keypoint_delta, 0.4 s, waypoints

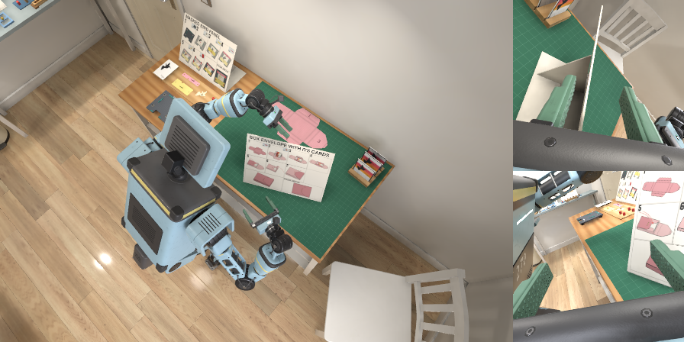R -85 1388 436, -53 7 85, 85 9 52, 110. L 66 1256 738, 68 52 -51, -27 -48 -84, 50. Base. Camera 2399, -6 91 40, 100 6 0

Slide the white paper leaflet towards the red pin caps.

R500500500 L529522476501507506495504499 B500500500
